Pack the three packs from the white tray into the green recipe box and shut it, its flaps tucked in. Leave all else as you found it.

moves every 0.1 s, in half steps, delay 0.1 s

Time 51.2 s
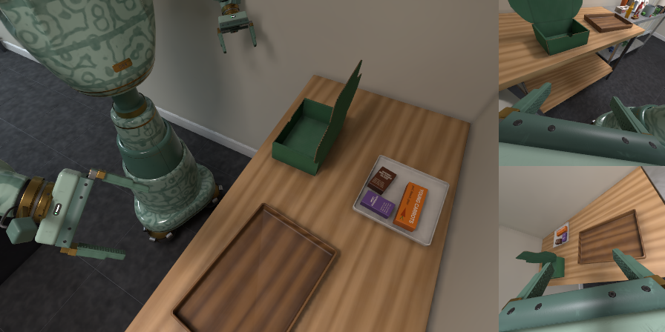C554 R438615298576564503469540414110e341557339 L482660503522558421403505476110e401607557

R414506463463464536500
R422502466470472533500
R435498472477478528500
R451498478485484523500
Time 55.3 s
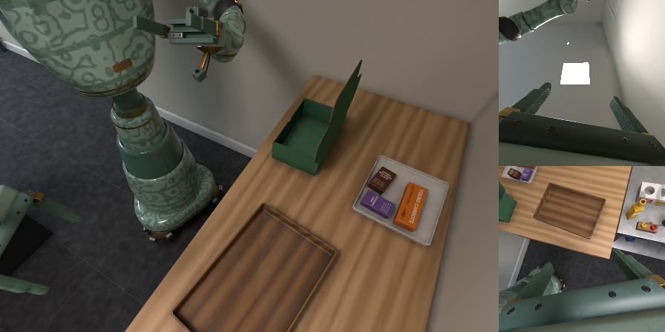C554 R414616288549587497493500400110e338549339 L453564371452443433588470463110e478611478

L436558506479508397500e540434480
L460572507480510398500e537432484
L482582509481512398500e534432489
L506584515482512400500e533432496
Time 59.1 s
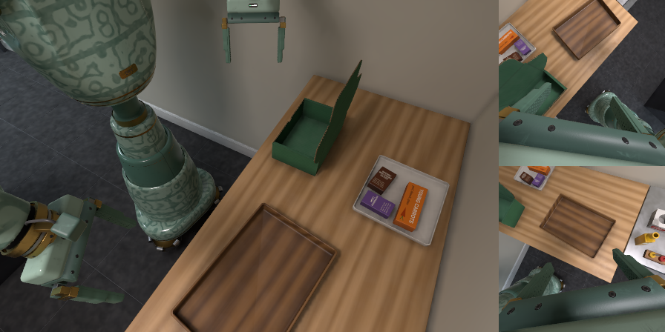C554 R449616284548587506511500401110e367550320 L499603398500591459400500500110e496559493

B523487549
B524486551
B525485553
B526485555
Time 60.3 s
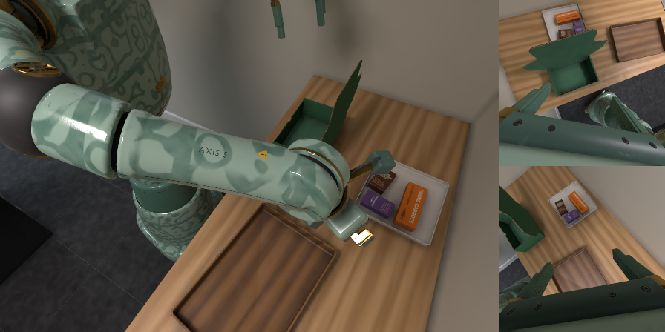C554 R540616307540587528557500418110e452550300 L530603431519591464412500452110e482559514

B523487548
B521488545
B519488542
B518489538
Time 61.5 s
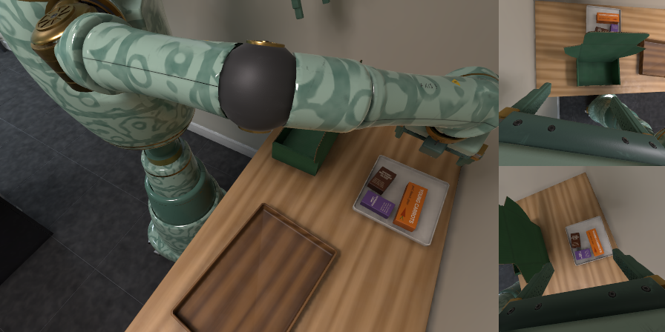C554 R584616340530587538578500438110e498550307 L539603456528591471429500429110e471559521

hold
hold
hold
hold
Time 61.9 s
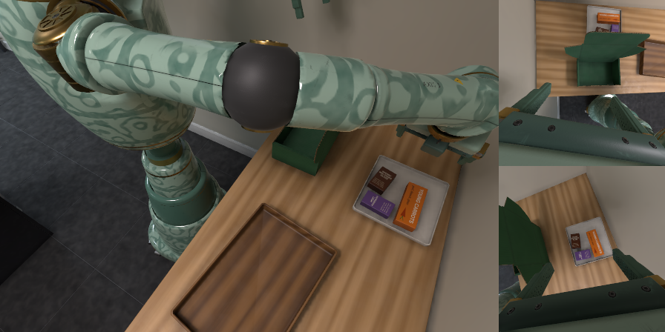C554 R584616340530587538578500438110e498550307 L539603456529591471429500429110e471559521

R500502500 L500502500
R498508501e500514496 L498508501e502510499
R498518501e500526494 L498518501e503522501
R499528498e499536492 L500528500e501532504
R500534500e501544491 L500534500e503538503
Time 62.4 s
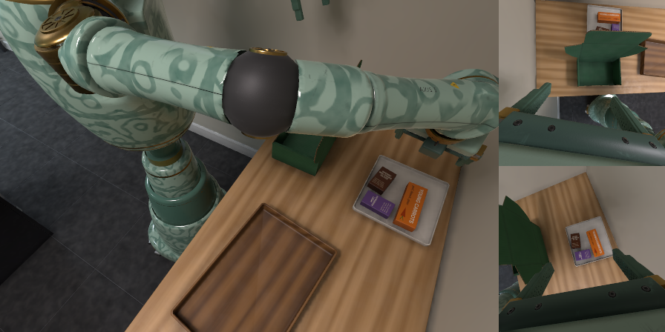C554 R584618340530587538578500438110e498553307 L539605456529591471429500429110e471561521

R501540502e501550491 L500540500e503544503
R498550501e503554492 L498550501e505550502
R499554498e503556492 L500554500e505552502
R499546498e502548493 L499544498e505546502
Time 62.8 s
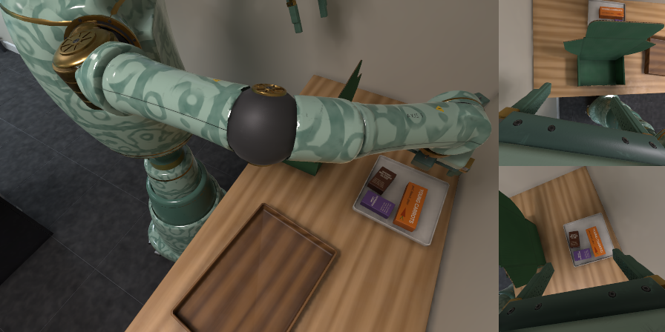C554 R584628340530587538578500438110e499563305 L539615456529591471429500429110e472571522

R498534501e502538495 L499534498e504534505
R498534501e502538495 L498536501e506536504
R498540501501500502500e503544492 L498540501e506544504
R500542500e503548492 L500542500e506548504
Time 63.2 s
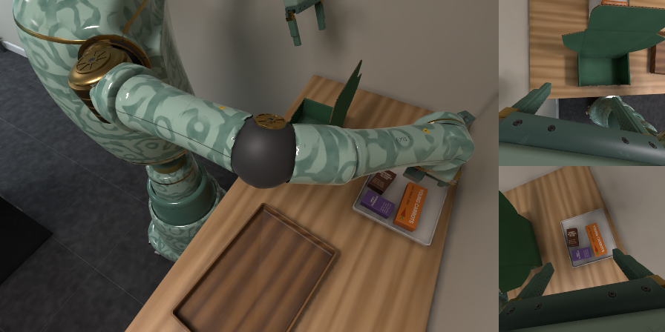C554 R584639340530587538578500438110e499576302 L539625456529591471429500429110e473583523

R500544500e503548490 L500542500e506546504
R500540500e503544490 L498540501e506544504
R498538501e503544490 L498540501e506544504
R498538501e503544490 L500538500e508542503
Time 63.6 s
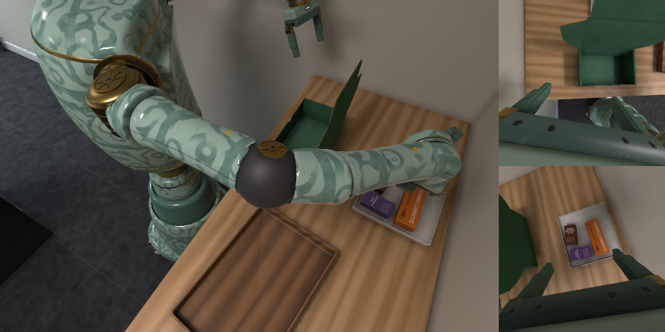C554 R584648340530588538578501438110e500586300 L540635456529591471430500429110e474593524

R498542501e503546490 L500540500501500502500e508544503
R499540498e503544490 L500538500e508544503
R500536500e503540490 L497536499e507540506
R500536500e503544490 L497538499e507542506
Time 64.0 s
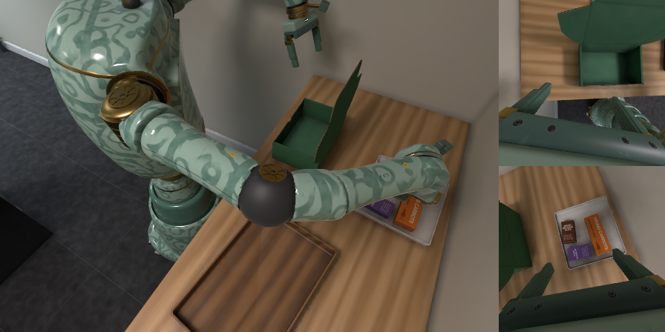C554 R584656340530588538578501438110e500593299 L540643456528592471430499429110e476600525

R498540501e503546490 L498540501e507544506
R498540501e503544490 L500540500e507544506
R498538501e503544490 L500538500e507542506
R499534498e503542490 L498534501e507540506
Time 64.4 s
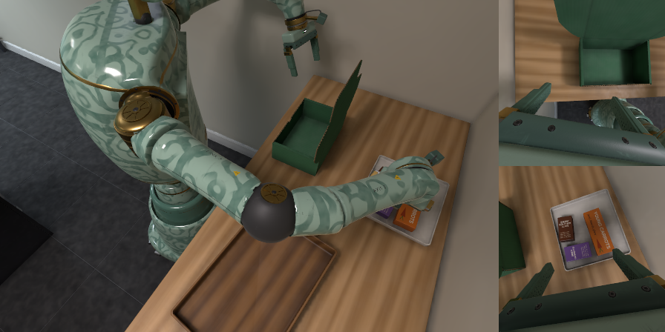C554 R584666340530588538578500438110e501605296 L540653456528592471429499429110e477612526

R498532501e503540490 L498532501e507540506
R498532501e503542490 L497534499e507540506
R498532501e503542490 L499534498e507538506
R498532501e503542490 L500530500e507538506
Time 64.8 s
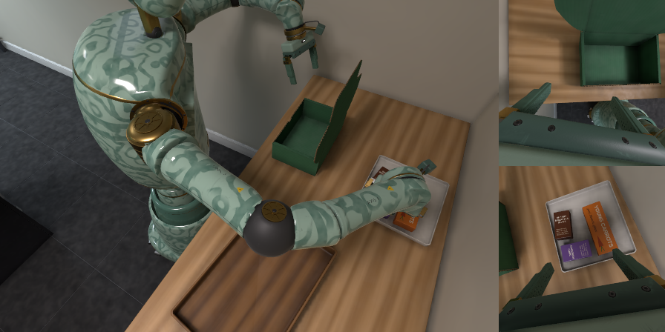C554 R584673340530588538578500438110e501612294 L539659456528592471430499429110e479618527

R500530500e502542488 L498528501e507538508
R500524500e501544487 L498526501e509538507
R498514501e500536489 L498518501499500498500e506530504
Re498522494 Le501514504
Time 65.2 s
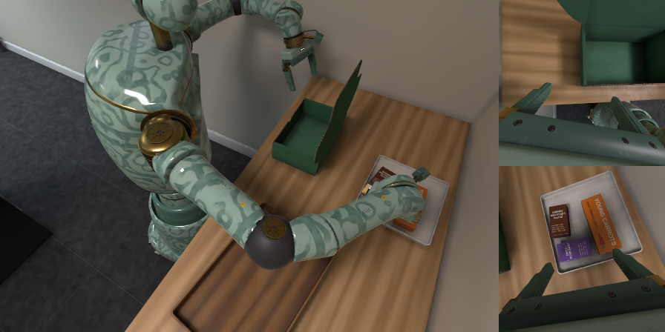C554 R584680340530588538578500438110e501624291 L540667456528592471430499429110e481628529

hold
hold
R500502500500500500500 L499502498
hold
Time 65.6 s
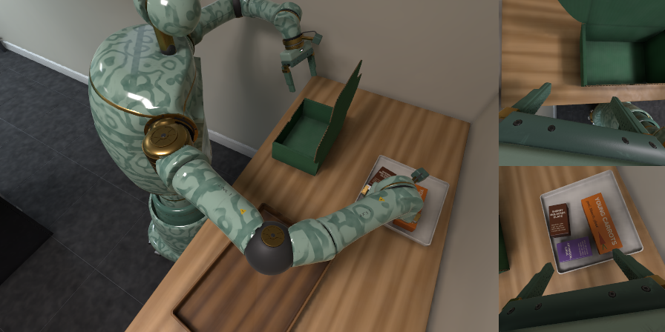C554 R584680340530587538578500438110e501624291 L539666456529591471430500429110e481629529

R498500501500500500484 L498500501500500500493
R514498499501498497500 L506490500500506500500
R543496494501492497477 L519474499500516500487
R568498493502488499500 L530460499501524502500
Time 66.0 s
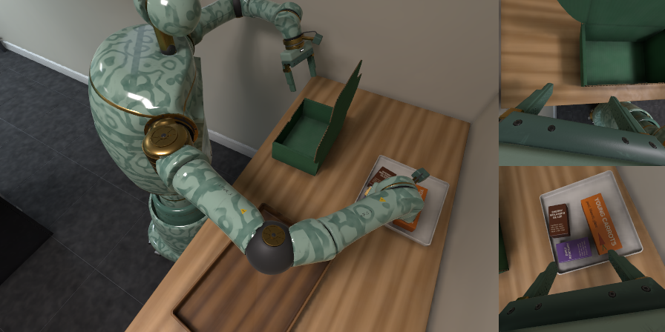C554 R587679340530587539579500439080e504625294 L540665456528591470427500432092e482627528

R582504496503486497500 L537450501501530502500
R573514506503488497500 L537450501500530500494
R546530514501494497500 L530458499502526499500
R522532517 L519470499502518499500
